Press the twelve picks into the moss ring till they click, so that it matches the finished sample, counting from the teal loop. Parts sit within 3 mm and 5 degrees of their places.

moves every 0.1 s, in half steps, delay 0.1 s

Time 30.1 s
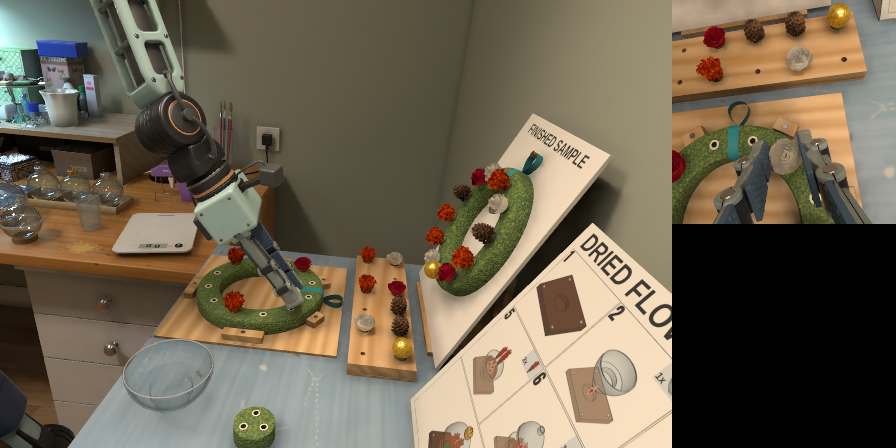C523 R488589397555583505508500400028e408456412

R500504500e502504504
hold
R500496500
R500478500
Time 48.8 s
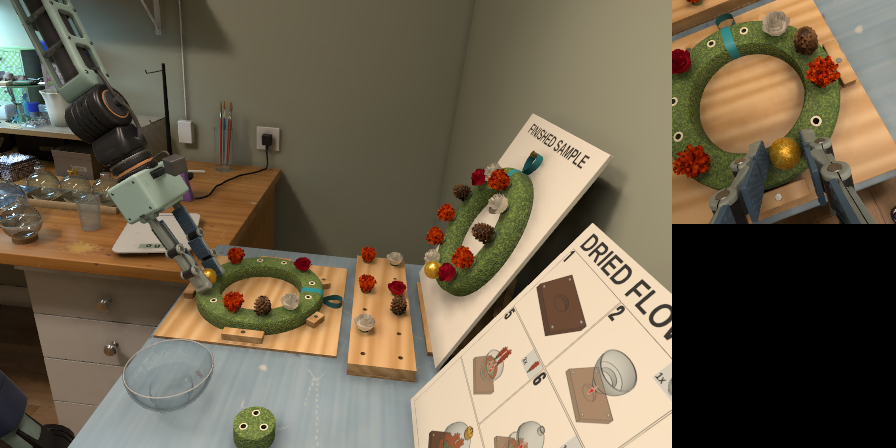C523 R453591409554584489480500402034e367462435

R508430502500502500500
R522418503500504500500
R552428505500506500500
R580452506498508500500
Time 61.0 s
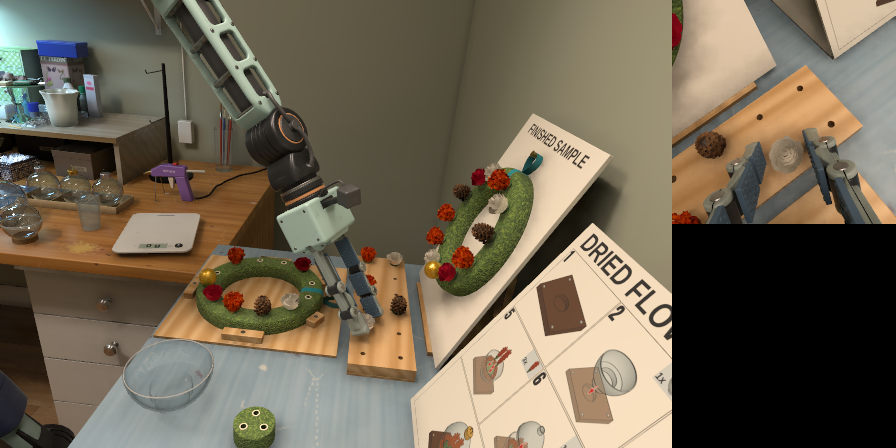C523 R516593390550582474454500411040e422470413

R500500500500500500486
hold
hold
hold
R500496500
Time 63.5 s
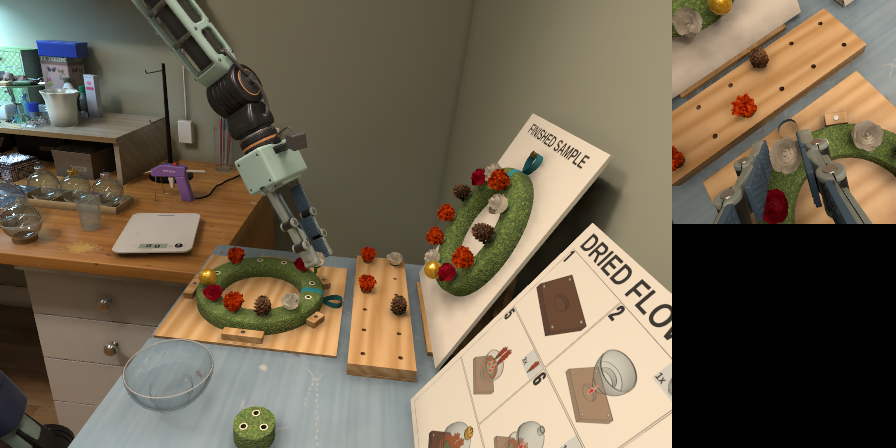C523 R496584417550582474455500411028e401463425

R498528500
R500526500
R500522500500500500508
R500514500
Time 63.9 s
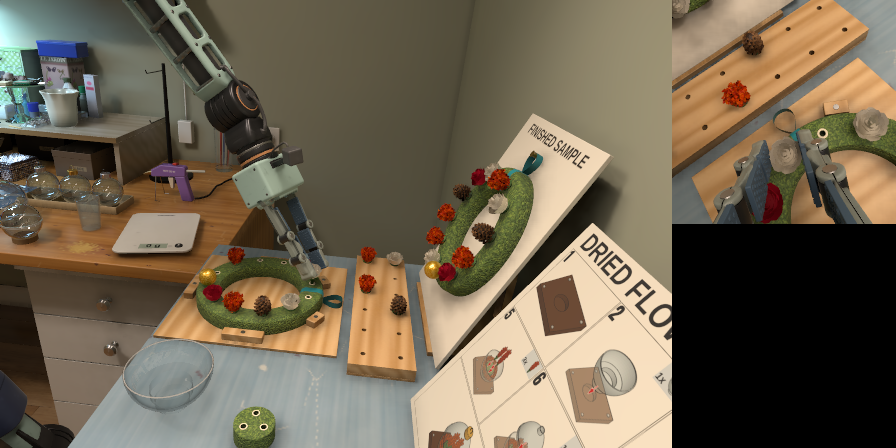C523 R495590417550582474454500411028e402467428

hold
hold
R500496500
R500478500
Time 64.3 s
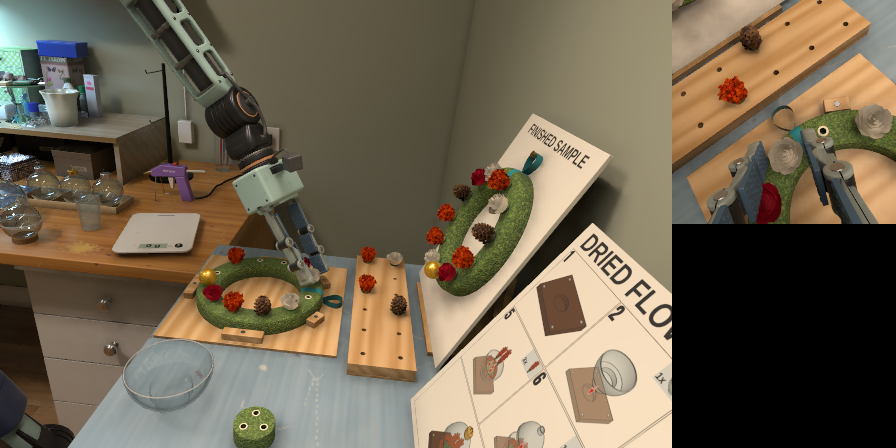C523 R495591417550582474454500411036e402467428

R500462500
R504466498
R506484496500500500464
hold
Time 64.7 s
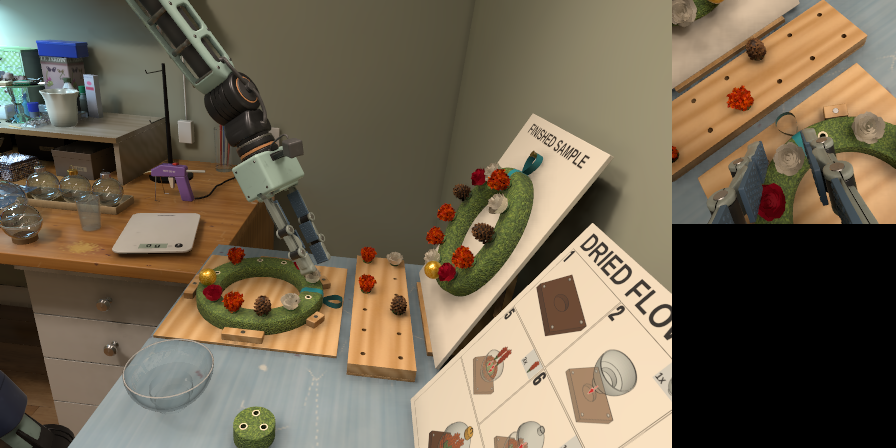C523 R496585417550582474454500411036e402463425

R500502500
R500508502
R500514502
R500518500
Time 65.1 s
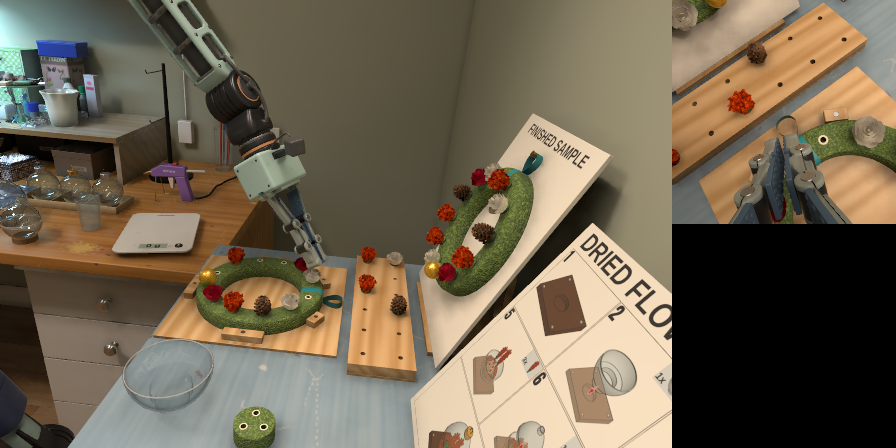C523 R496586417550582474454500411000e402464426

R500520500
R500526500
R500530500
hold
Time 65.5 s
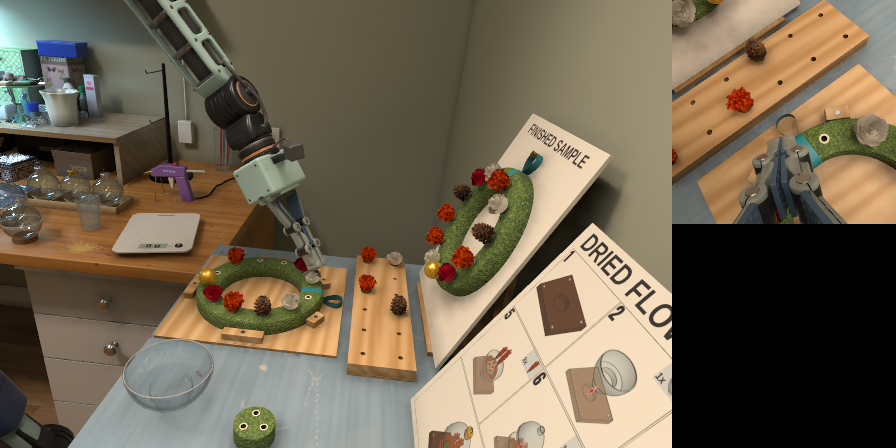C523 R496587416551582474454500411000e402465427

hold
R500510500
R502492498
R518484491500494502500
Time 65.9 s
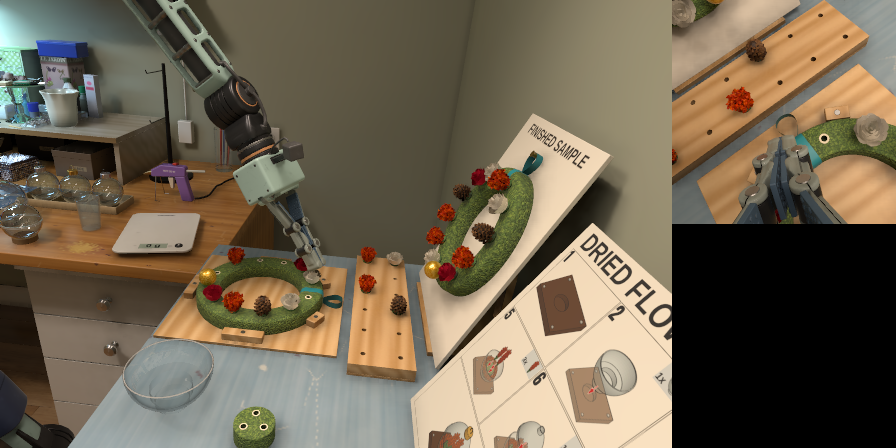C523 R496587417551582474455500411000e402464426

R539480482500488500540
R559488475502480500500
R571494470502472500500
R574496466500468500500
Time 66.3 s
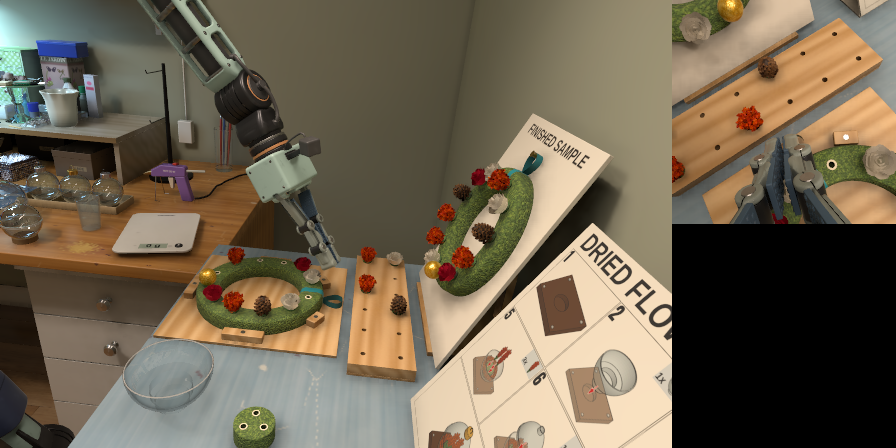C523 R505584412553582480465500406014e410462417

R576500466500468500500
R576502468500468498500
R572502468502468498500
R559506473502472500500
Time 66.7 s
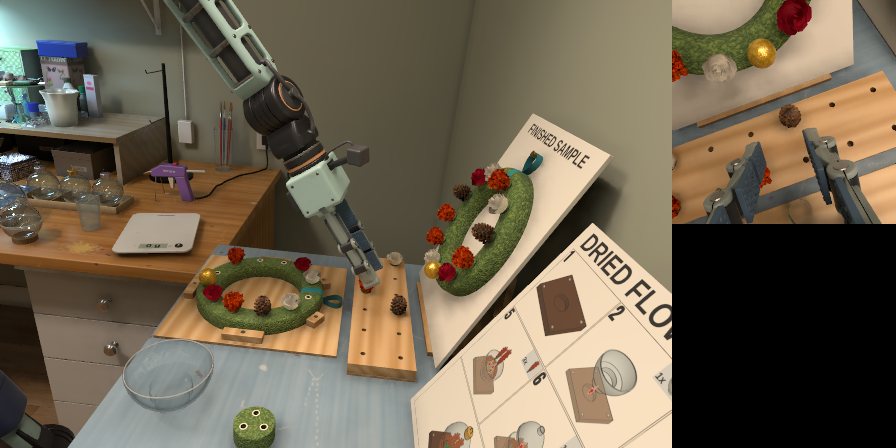C523 R522584405557582493488499401040e424462400

R543506480500480500500
R524504491500488498500
hold
hold
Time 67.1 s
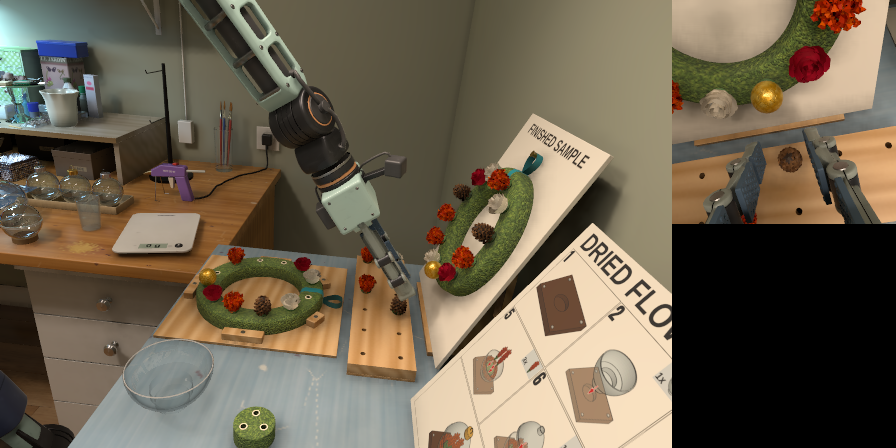C523 R530585402557582500501499400040e430464391

hold
R500512500
R500524500
R500536500
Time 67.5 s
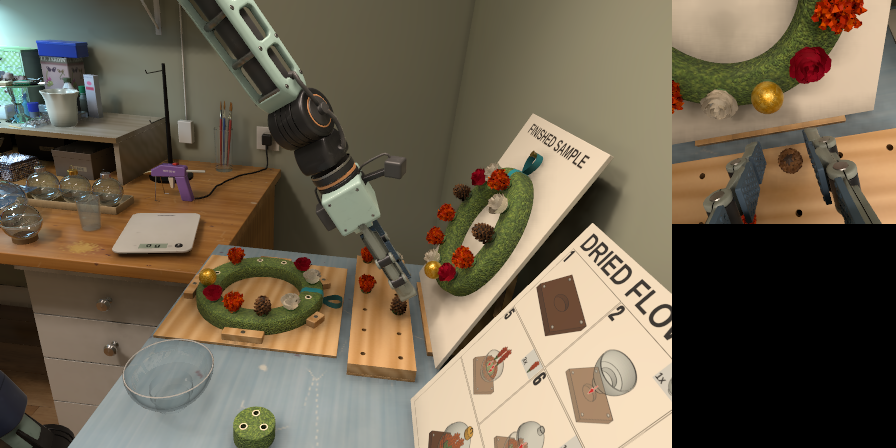C523 R530586402557582501501500400040e431465393

R500538502
R500530500
R500516500
R500506498
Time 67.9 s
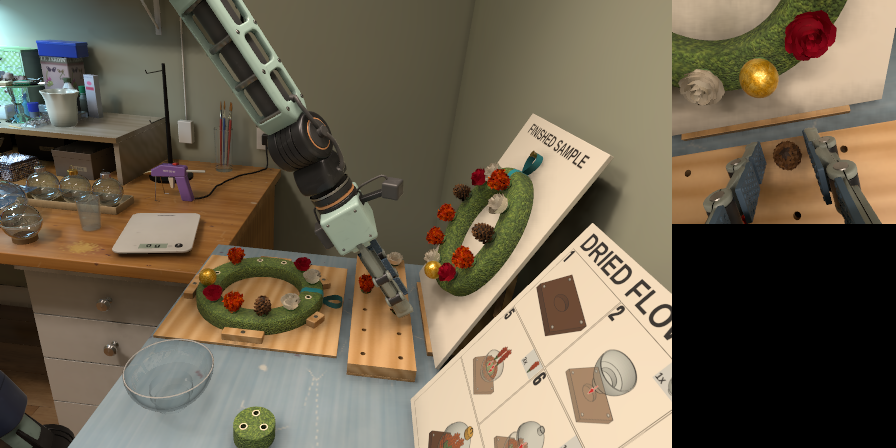C523 R530593402557582500501500400040e432470397

hold
R500500502
R500500502500500500481
hold
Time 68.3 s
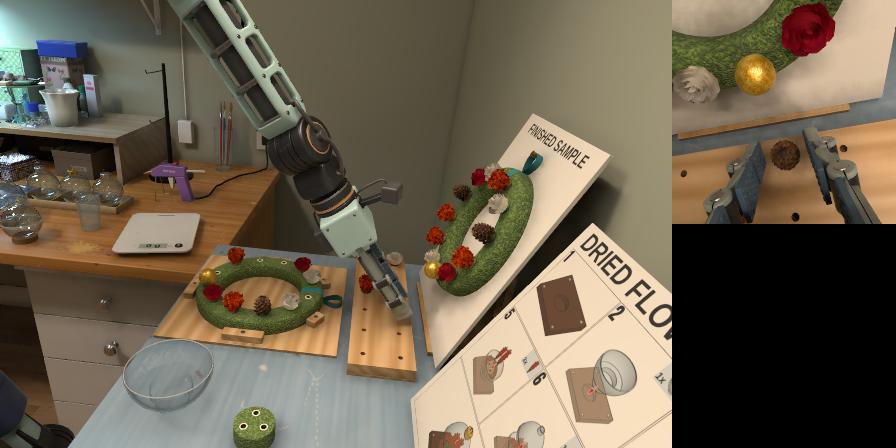C523 R530594402558582500501500400040e432470397

R500500500
hold
hold
hold
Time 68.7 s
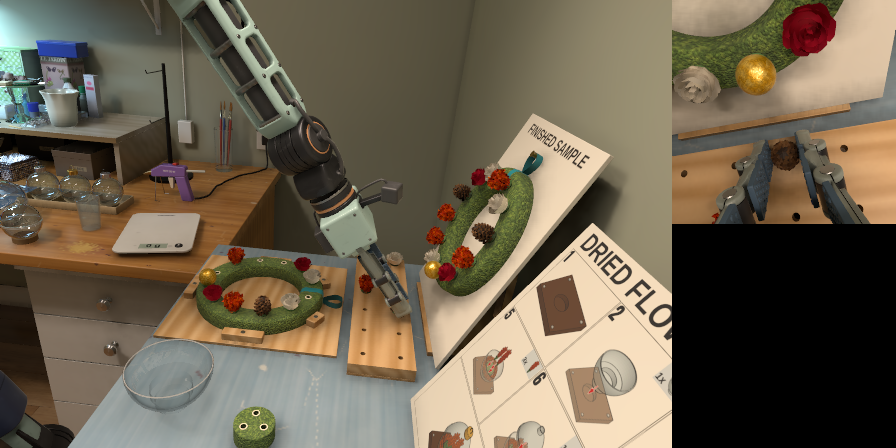C523 R530594402558582500501500400025e432470397

R500490500500500500494
R500474500
R492454504
R479434513
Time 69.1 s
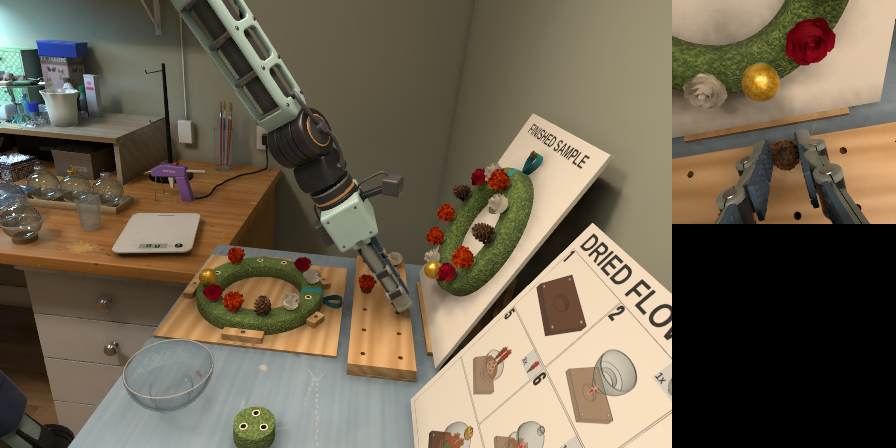C523 R529588402558582500501500400025e430466395

R457432528
R434446543500500502500
R419468556
R411486561
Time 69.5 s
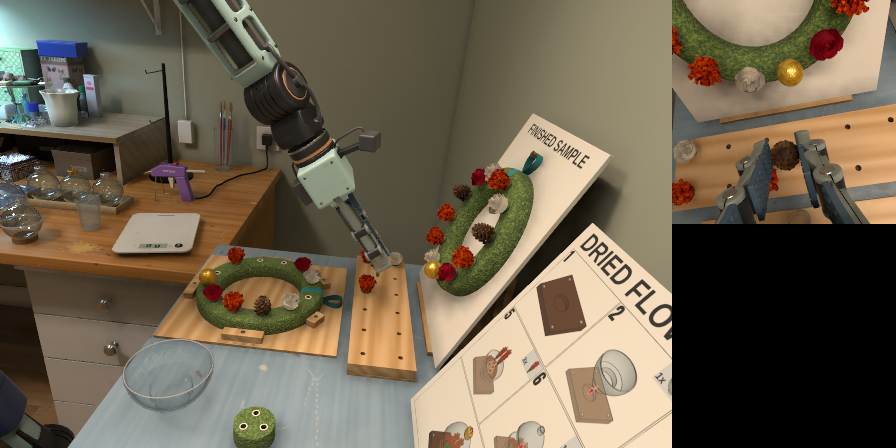C523 R516576411557582501502500400025e418455399

R407496563
R407502563
R413508558
R419514554
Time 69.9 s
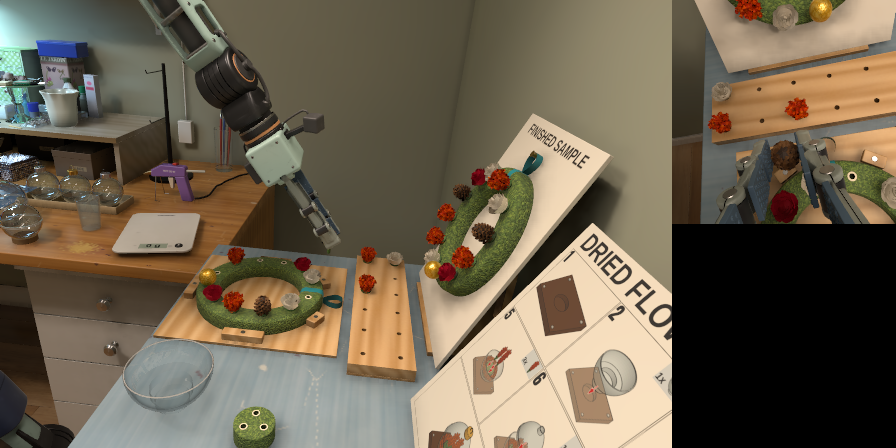C523 R496576424557582501501500400025e400452414

R434520545
R455526530
R477524515
hold
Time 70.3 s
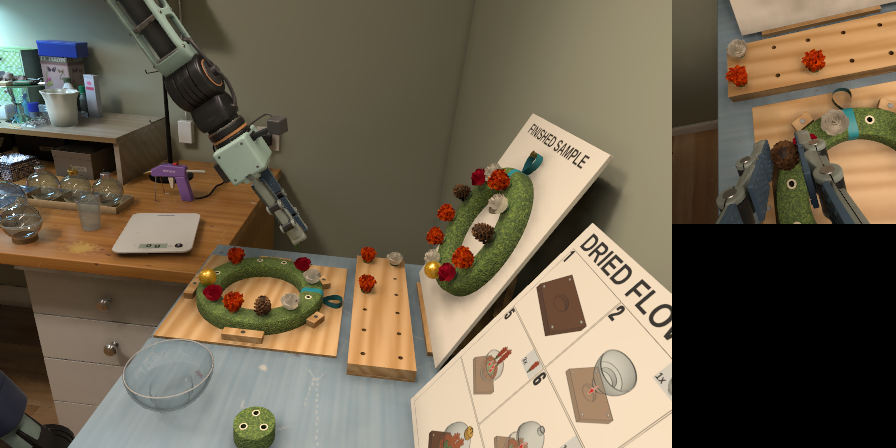C523 R486581431557582501501500400025e391456424

R498502502
hold
hold
hold
R490504503
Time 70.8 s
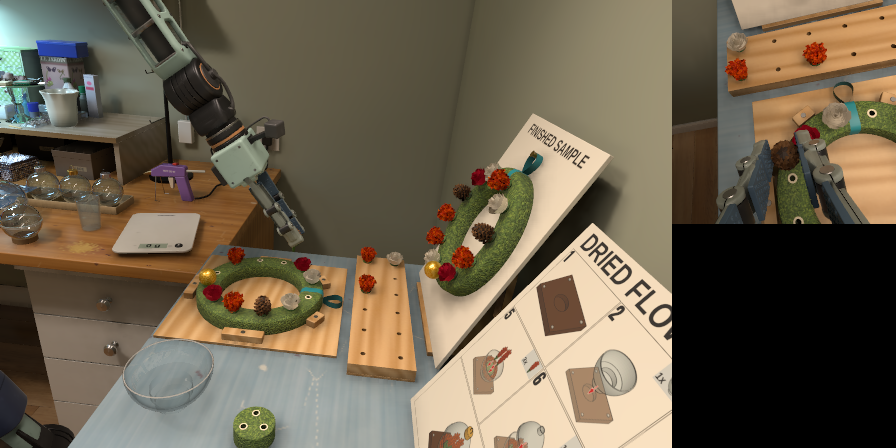C523 R486581432557582501501500400025e391456424

R478508505
R478516505
R484526503
R494530500
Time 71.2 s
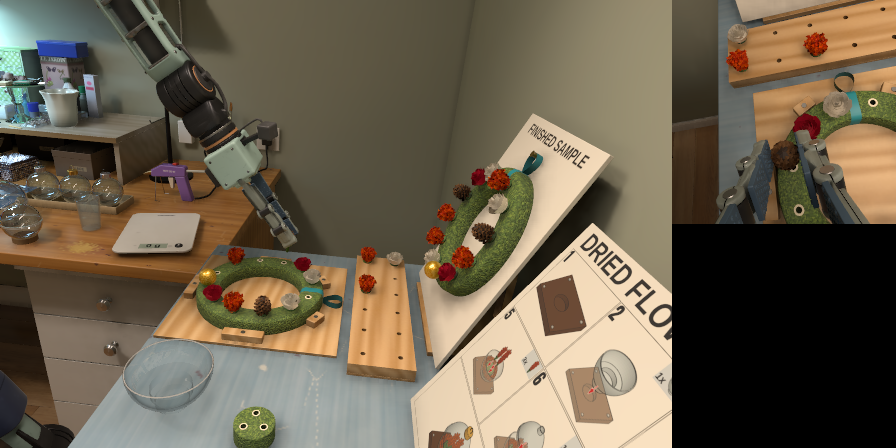C523 R482584433557582501501500400025e387459428

R498528500
R500524500
R500522498500500500510
R500514500500500500507
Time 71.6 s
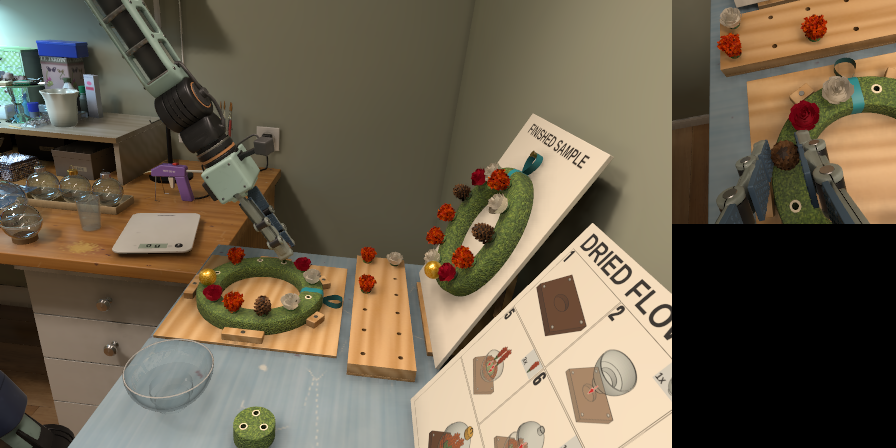C523 R481590433557582501501500400025e387464433

hold
hold
R500496500
R500474500
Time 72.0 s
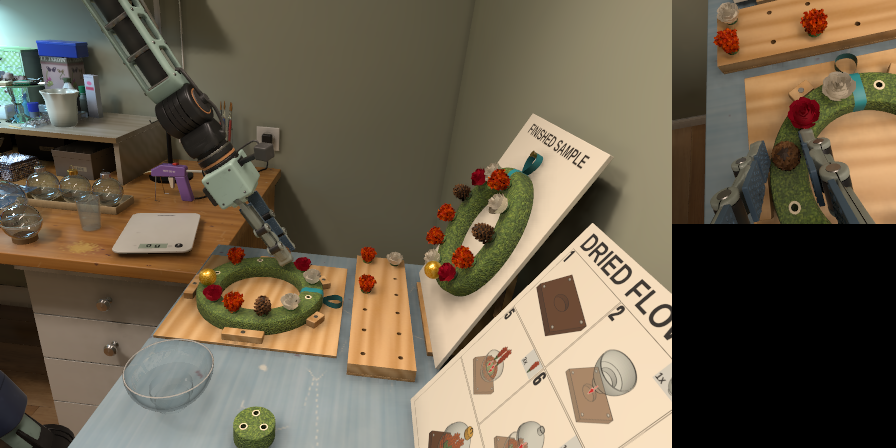C523 R481591433557582501501500400032e387464433

R500456500
R502462498
R506482500
hold
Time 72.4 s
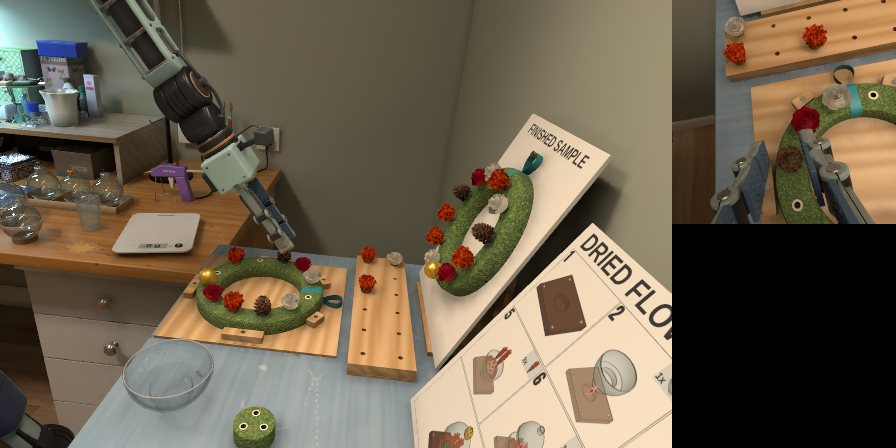C523 R481584433557582501501500400032e387458428

R502498502
hold
R500500500500500500468
R500502500
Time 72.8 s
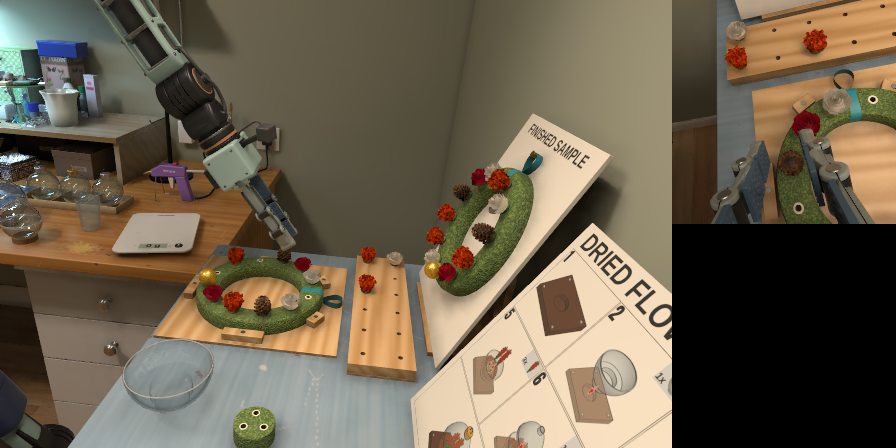C523 R482583433557582501501500400032e388457427

R500502500
hold
hold
hold
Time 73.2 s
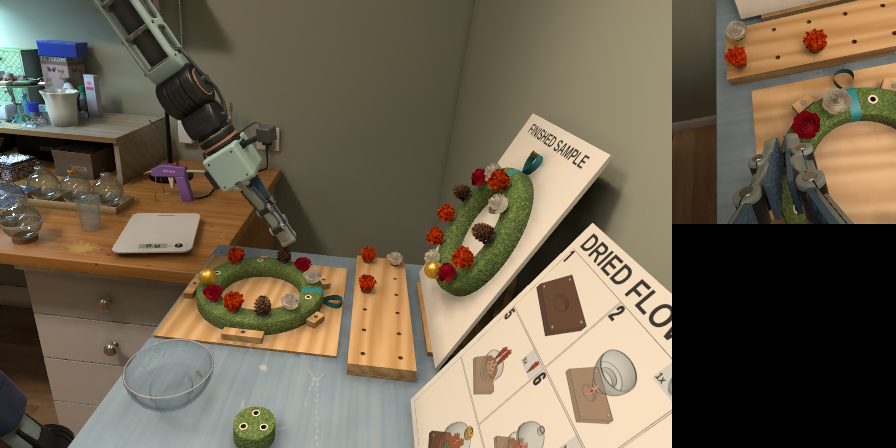C523 R482584433557582501501500400000e388458427

R500504500
R500510500
R500516500
R500520500
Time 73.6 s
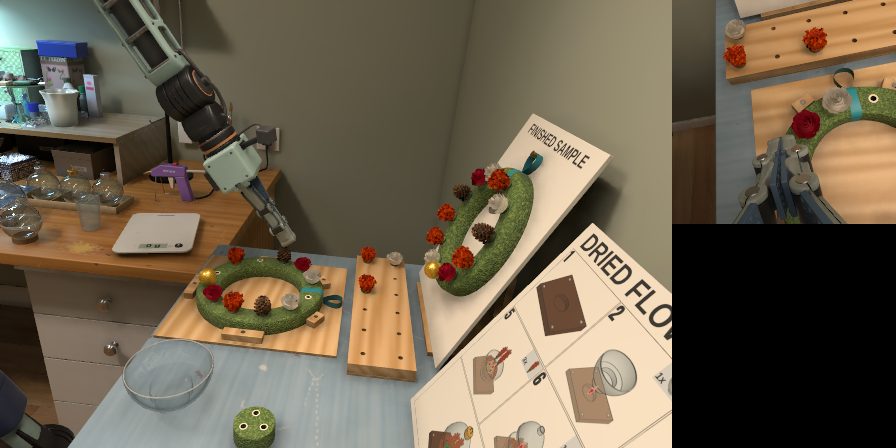C523 R482585433557582501501500400000e388459429

R498522500
R498526500
R498528500
hold
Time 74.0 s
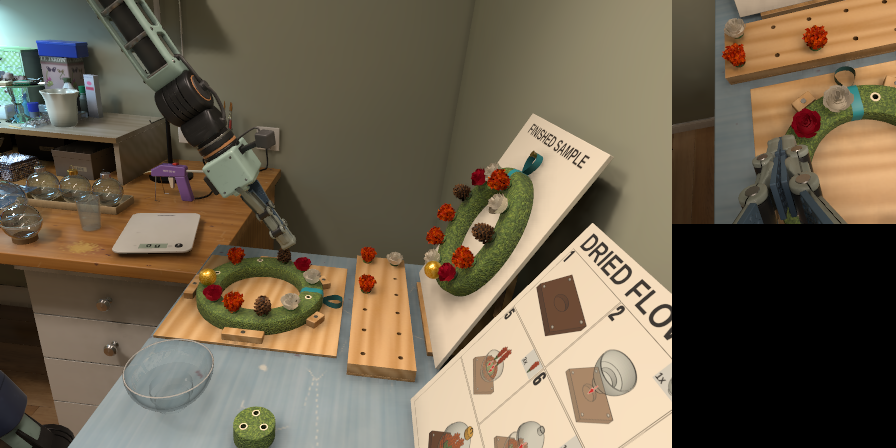C523 R482586433558581501501501400000e387461431

hold
R500508500
R502492500498498504500
R518482505500494502500
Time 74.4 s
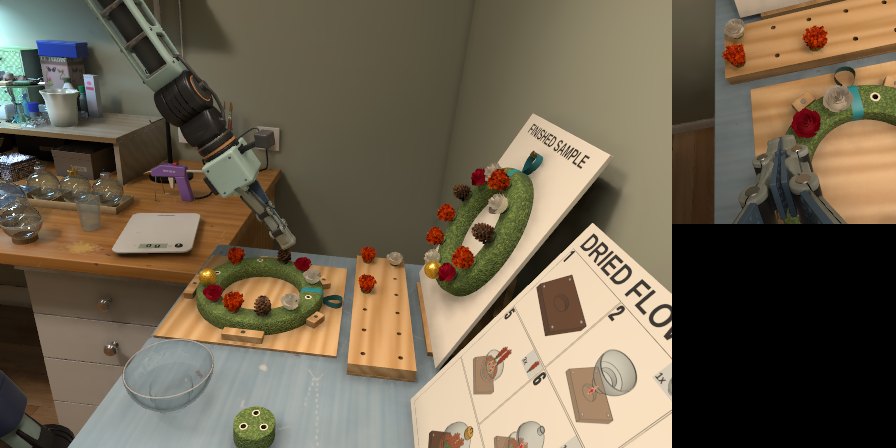C523 R482586433558582501501500400000e387460430

R538478508500488500540
R561486515500478500500
R581492522500472500500
R589498522500468502500
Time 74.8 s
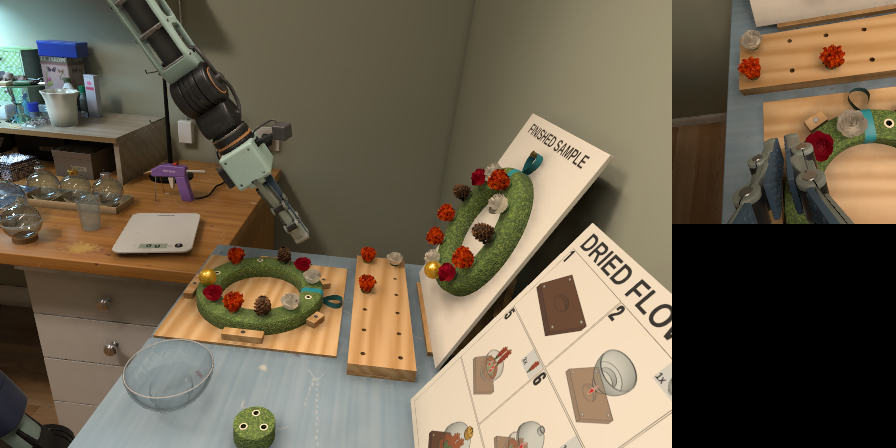C523 R492582435557582507513499401018e401457419

R589500522502468502500
R589500520502468500500
R583504522502468500500e603534395
R567510517502474500500e582540412
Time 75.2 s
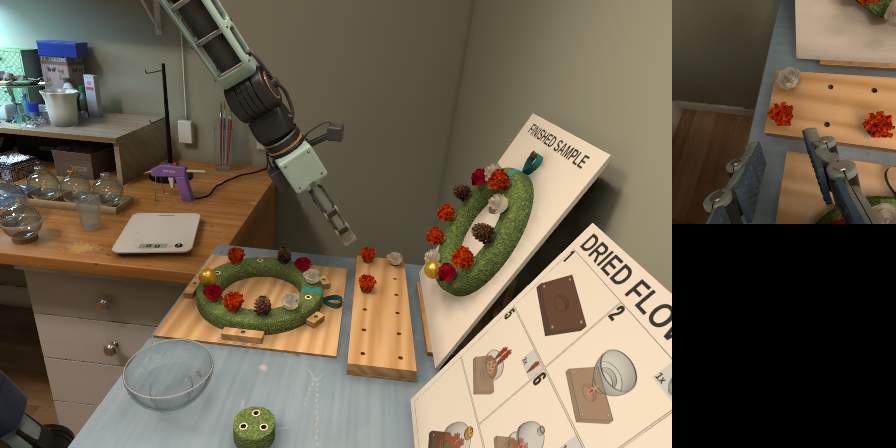C523 R512583440553583519536499407040e425461397

R547516514502478500500e564540429
R524512507502486498500e534526458
Re511510485
hold
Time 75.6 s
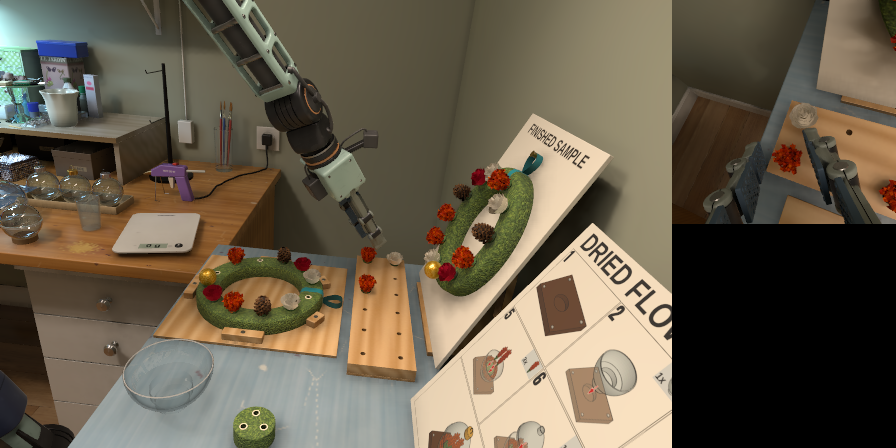C523 R520585442550582527548499412040e434467387

hold
hold
hold
R500510500
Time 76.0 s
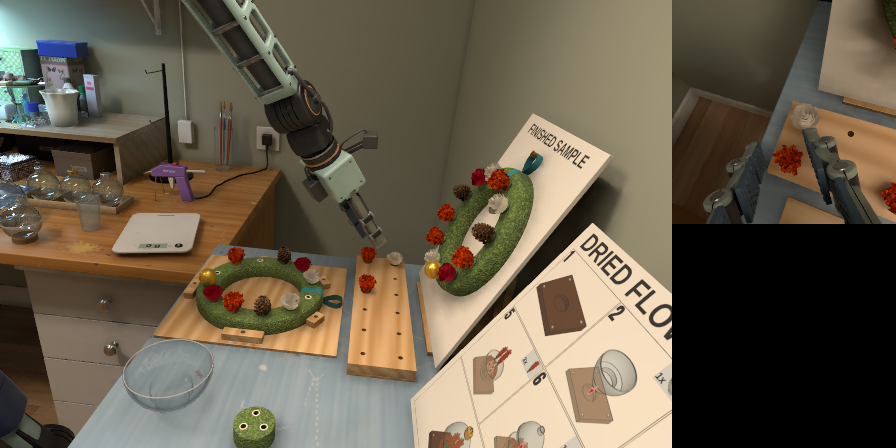C523 R520585442550582527548500412040e433467387

R500522502
R500534502
R500538502
R500530500
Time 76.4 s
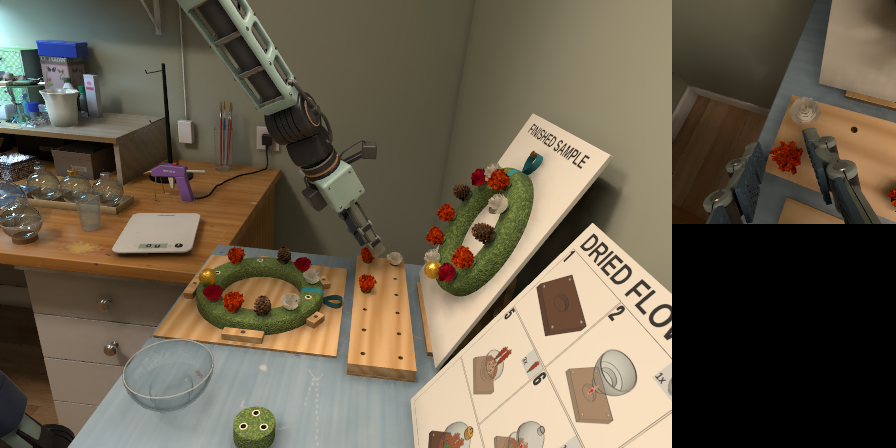C523 R520591443550582527548500412040e434470392

R500518500
hold
hold
hold
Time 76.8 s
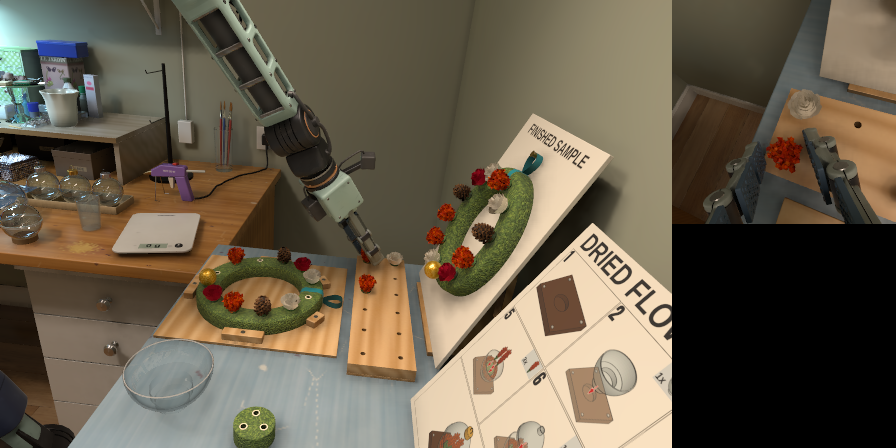C523 R520594443550582527548500412040e434471394

R500500500500500500477
hold
hold
hold
hold
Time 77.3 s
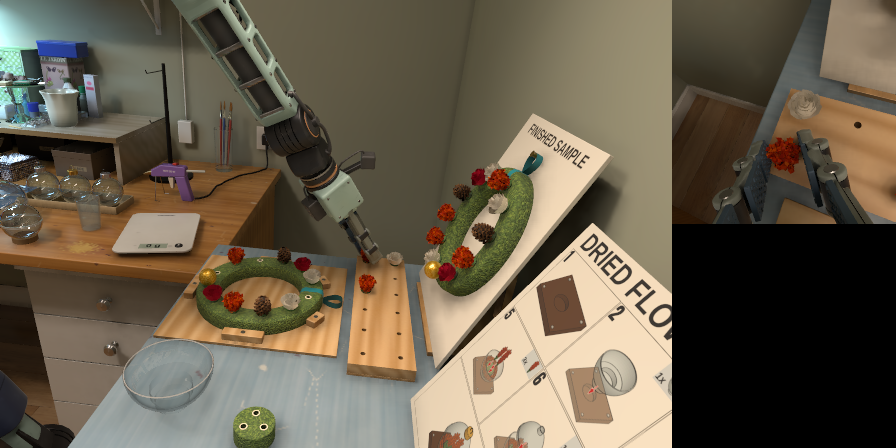C523 R520594443550582527548500412029e434471394

hold
R500492500
R500474500
R492452498
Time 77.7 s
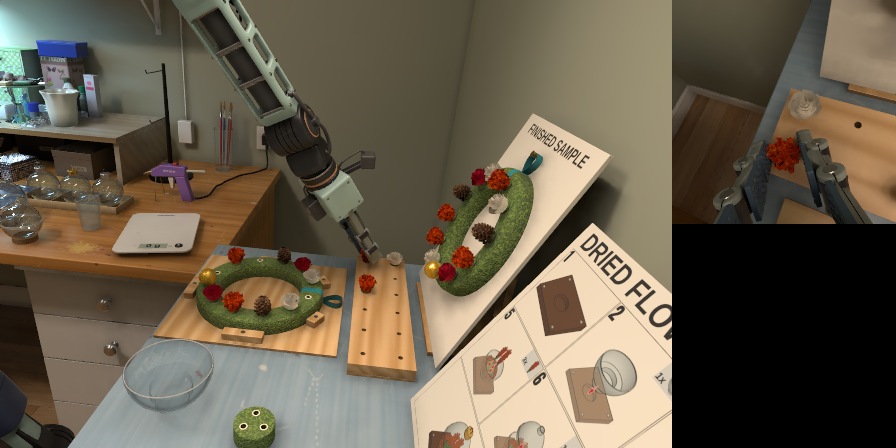C523 R520592443550582527548500412028e434470392

R480432497
R458430492500500502500
R435444489
R419464486
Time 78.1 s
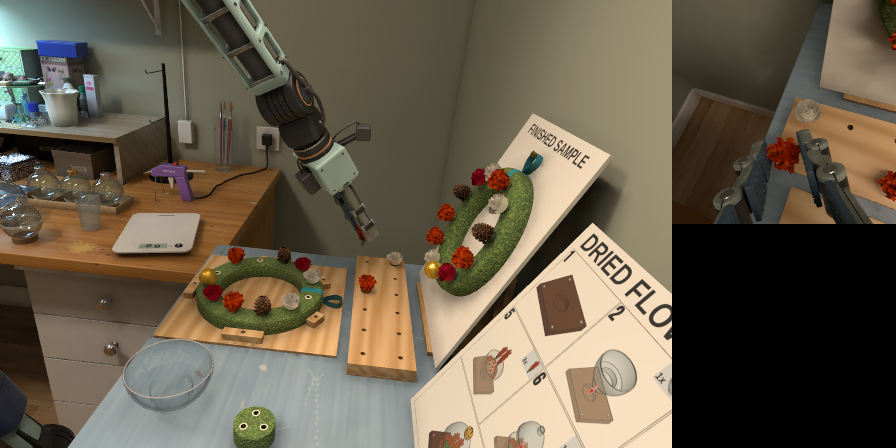C523 R514579441550582527548500412028e426458387

R409482487
R407494485
R407502483e413468564
R405510483e421478558
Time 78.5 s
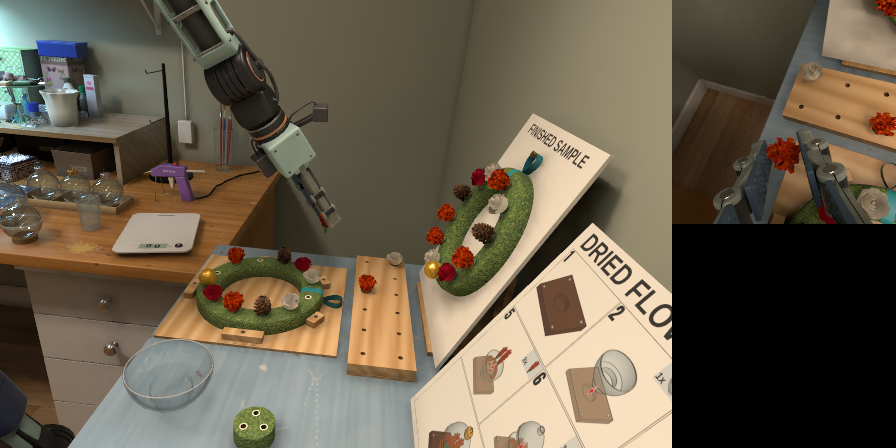C523 R494575438550582528548500412028e407448399

R409518483498500500500
R425524486
R451530490
R478526495
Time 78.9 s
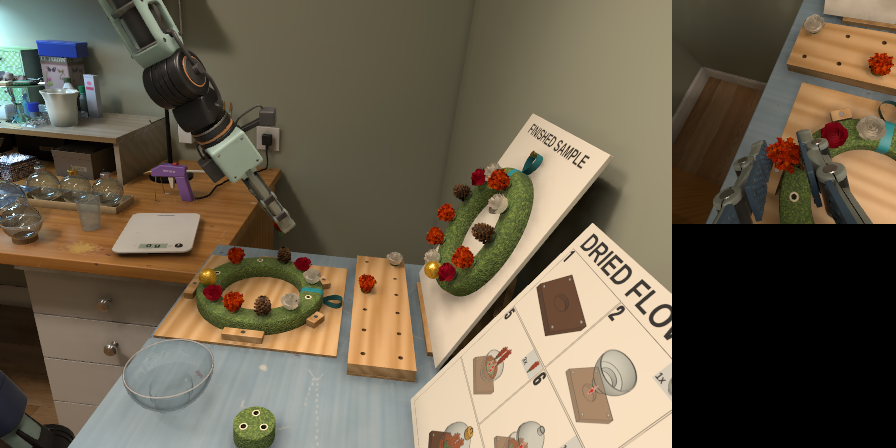C523 R478578435550582528548500412028e396446408

R492514498
hold
hold
hold
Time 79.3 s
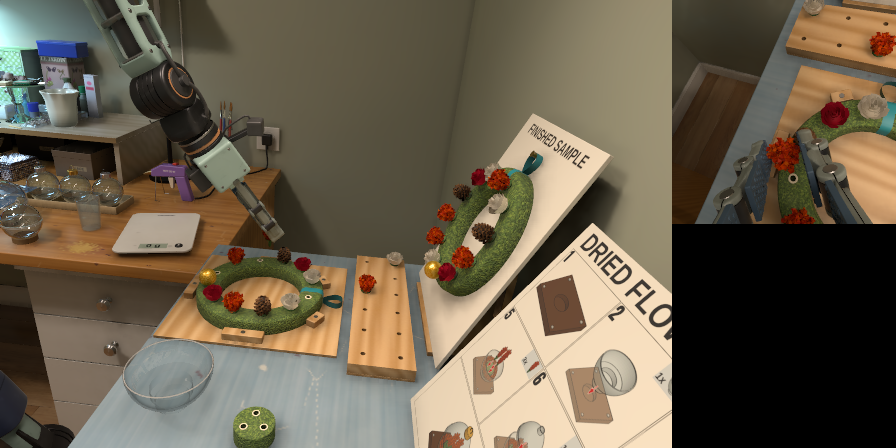C523 R474581435550582527548500412028e395448412

R490504497
R480510493
R480518493
R486526495
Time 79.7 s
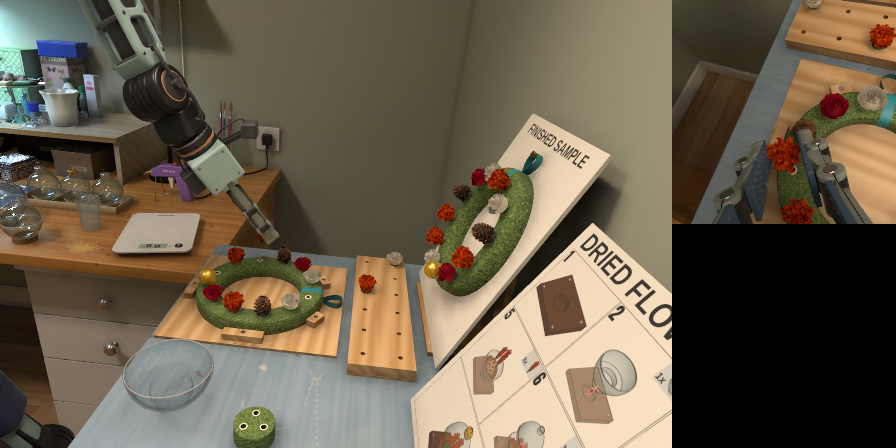C523 R471583433550582527548500412028e394449414

R492530498
R496528500
R500528500
R500530500
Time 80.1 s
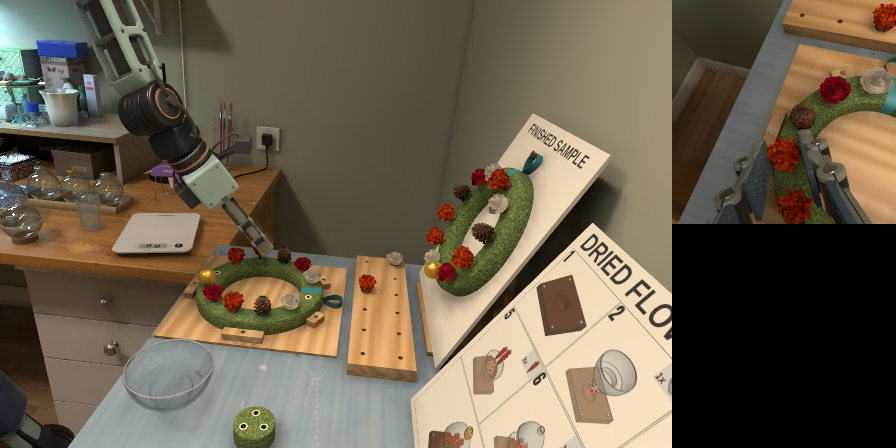C523 R470589433550582527548500412028e395454420

R500530500
R500528498
R500528500
hold
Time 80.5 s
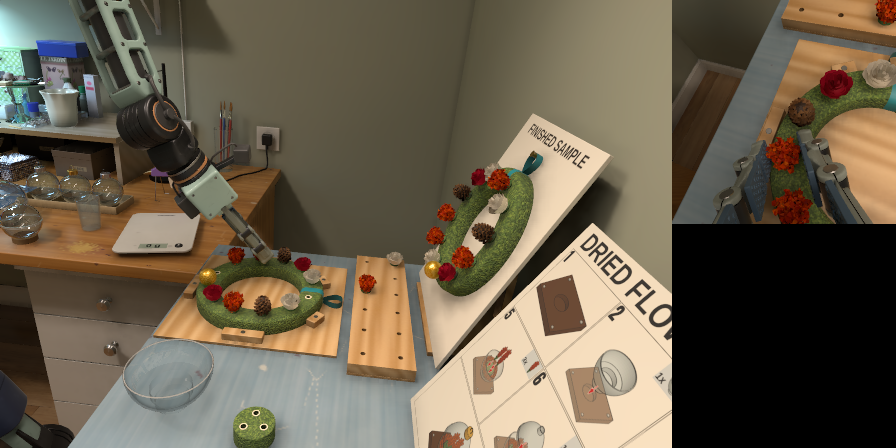C523 R471592433551581528548500412028e396457423

hold
hold
R498512500
R498504500498500502510
R498502500498500502509
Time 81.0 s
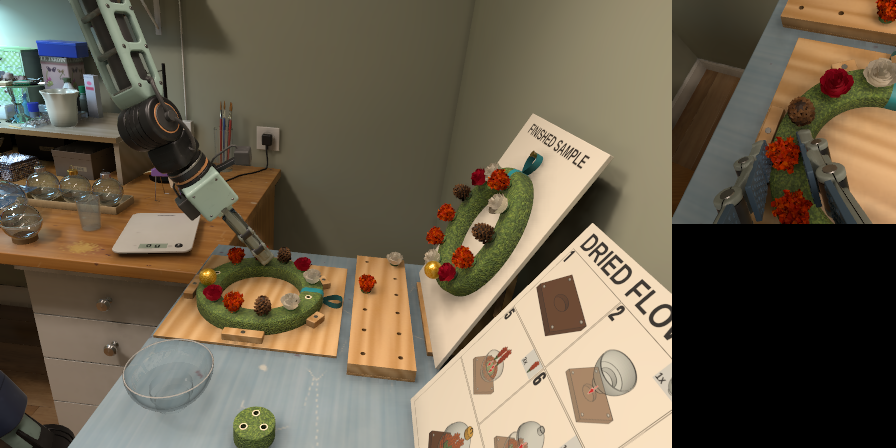C523 R471592433551582528548500412028e396457423

hold
hold
R500496500
R500478500
